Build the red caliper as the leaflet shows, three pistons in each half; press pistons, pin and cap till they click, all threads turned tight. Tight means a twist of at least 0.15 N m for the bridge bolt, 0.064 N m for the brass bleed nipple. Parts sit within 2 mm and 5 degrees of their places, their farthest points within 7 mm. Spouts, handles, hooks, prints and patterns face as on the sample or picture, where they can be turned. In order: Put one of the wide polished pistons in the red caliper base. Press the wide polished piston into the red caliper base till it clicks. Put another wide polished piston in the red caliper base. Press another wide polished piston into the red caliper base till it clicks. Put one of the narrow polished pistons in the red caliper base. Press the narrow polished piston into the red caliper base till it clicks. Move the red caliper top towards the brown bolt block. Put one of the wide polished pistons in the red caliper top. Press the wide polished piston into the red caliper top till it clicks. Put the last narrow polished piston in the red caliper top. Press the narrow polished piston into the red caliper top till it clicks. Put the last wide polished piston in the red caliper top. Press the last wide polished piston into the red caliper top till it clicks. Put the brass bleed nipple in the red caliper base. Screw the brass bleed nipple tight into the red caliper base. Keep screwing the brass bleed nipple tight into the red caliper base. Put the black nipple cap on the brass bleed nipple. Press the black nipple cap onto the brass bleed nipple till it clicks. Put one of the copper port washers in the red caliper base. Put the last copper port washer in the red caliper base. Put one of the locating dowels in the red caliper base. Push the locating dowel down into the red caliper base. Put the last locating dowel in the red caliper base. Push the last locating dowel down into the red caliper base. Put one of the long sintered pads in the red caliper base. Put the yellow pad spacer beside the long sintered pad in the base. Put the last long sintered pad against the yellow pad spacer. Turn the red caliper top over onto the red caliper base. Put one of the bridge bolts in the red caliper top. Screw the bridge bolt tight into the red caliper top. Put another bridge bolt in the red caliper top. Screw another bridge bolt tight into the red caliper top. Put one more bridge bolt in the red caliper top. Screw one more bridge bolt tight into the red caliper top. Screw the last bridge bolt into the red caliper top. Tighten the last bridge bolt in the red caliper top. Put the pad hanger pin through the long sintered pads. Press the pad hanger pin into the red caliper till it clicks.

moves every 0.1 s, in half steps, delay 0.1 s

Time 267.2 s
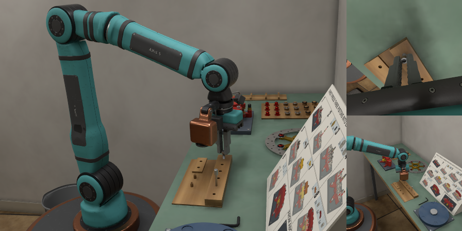C519 R528619495500600500582500443011

R500428511500498500500
R505406528500494500500
R516416563500486500500
R523442600500478500500
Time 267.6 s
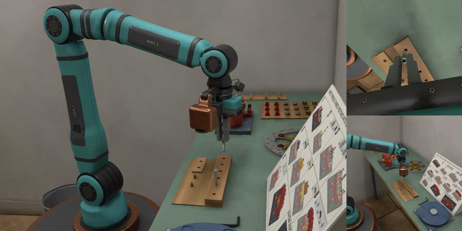C519 R529606499500600500584500446011

R531468625500472500500
R532478635501470499500
R534480637501470499500
R534480637501470499500
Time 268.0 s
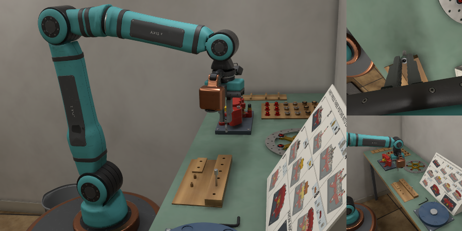C519 R535601520500600499592500461011

R534480637501470499500
R534480637503470500500
R532480635503470500500
R531482628503472500500
